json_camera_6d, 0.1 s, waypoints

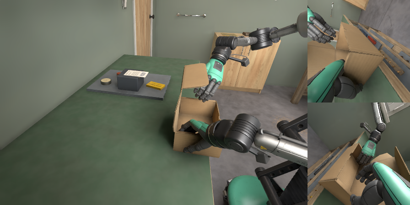R 193 -29 678, -43 76 49, -18 45 -87, 40, tips 15 20 124, 21 74 125, 4 75 125, -13 75 122, -27 77 110. L 107 146 548, -55 66 51, -17 51 -84, 5, tips 13 -44 123, 20 -63 125, 4 -64 124, -13 -64 121, -28 -64 109. Base. Camera 425, 2 -86 -51
{"right": {"position": [0.193, -0.029, 0.678], "rotation": [0.885, 0.462, 0.055, -0.183, 0.454, -0.872], "gripper": 0.040, "thumb": [0.015, 0.020, 0.124], "index": [0.021, 0.074, 0.125], "middle": [0.004, 0.075, 0.125], "ring": [-0.013, 0.075, 0.122], "little": [-0.027, 0.077, 0.110]}, "left": {"position": [0.107, 0.146, 0.548], "rotation": [0.817, 0.552, 0.165, -0.174, 0.509, -0.843], "gripper": 0.005, "thumb": [0.013, -0.044, 0.123], "index": [0.020, -0.063, 0.125], "middle": [0.004, -0.064, 0.124], "ring": [-0.013, -0.064, 0.121], "little": [-0.028, -0.064, 0.109]}, "base": [0.000, 0.000, 0.000]}

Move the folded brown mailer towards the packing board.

{"right": {"position": [0.170, 0.014, 0.726], "rotation": [0.888, 0.457, 0.052, -0.183, 0.456, -0.871], "gripper": 0.041, "thumb": [0.015, 0.020, 0.124], "index": [0.022, 0.075, 0.126], "middle": [0.004, 0.075, 0.125], "ring": [-0.013, 0.075, 0.121], "little": [-0.027, 0.077, 0.110]}, "left": {"position": [0.107, 0.151, 0.551], "rotation": [0.819, 0.551, 0.161, -0.176, 0.509, -0.843], "gripper": 0.000, "thumb": [0.017, -0.059, 0.117], "index": [0.021, -0.057, 0.123], "middle": [0.004, -0.063, 0.124], "ring": [-0.013, -0.062, 0.121], "little": [-0.027, -0.064, 0.109]}, "base": [0.001, 0.000, 0.000]}
